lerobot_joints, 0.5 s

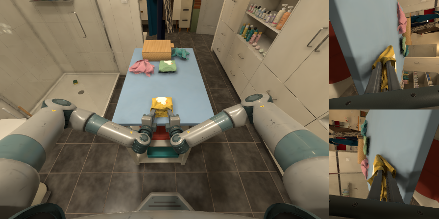R joints 68 20 -121 116 -16 -92 27, 613 -30 29, 93 14 -34, -34 0 -94, 13. L joints 66 27 -119 118 -19 -89 24, 614 67 29, 93 -14 -34, 35 0 94, 13. Torso joints 767. Base. Head 0 50. Camera 133 0 637, 64 0 -77, 0 -100 0
{"right_j1.pos": 68.1, "right_j2.pos": 20.4, "right_j3.pos": -121.0, "right_j4.pos": 116.0, "right_j5.pos": -16.2, "right_j6.pos": -92.1, "right_j7.pos": 27.4, "right_grip.pos": 10, "left_j1.pos": 66.2, "left_j2.pos": 26.7, "left_j3.pos": -118.5, "left_j4.pos": 118.4, "left_j5.pos": -19.1, "left_j6.pos": -89.0, "left_j7.pos": 24.3, "left_grip.pos": 10, "t1.pos": 766.6, "forward.pos": 0.0, "left.pos": 0.0, "turn_left.pos": 0.0, "pan.pos": 0.0, "tilt.pos": 49.9}

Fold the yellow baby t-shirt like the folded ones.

{"right_j1.pos": 67.0, "right_j2.pos": 21.0, "right_j3.pos": -121.2, "right_j4.pos": 120.5, "right_j5.pos": -16.9, "right_j6.pos": -96.0, "right_j7.pos": 26.2, "right_grip.pos": 12, "left_j1.pos": 64.8, "left_j2.pos": 27.4, "left_j3.pos": -118.9, "left_j4.pos": 122.7, "left_j5.pos": -20.3, "left_j6.pos": -92.8, "left_j7.pos": 23.1, "left_grip.pos": 13, "t1.pos": 766.6, "forward.pos": 0.0, "left.pos": 0.0, "turn_left.pos": 0.0, "pan.pos": -0.1, "tilt.pos": 49.9}
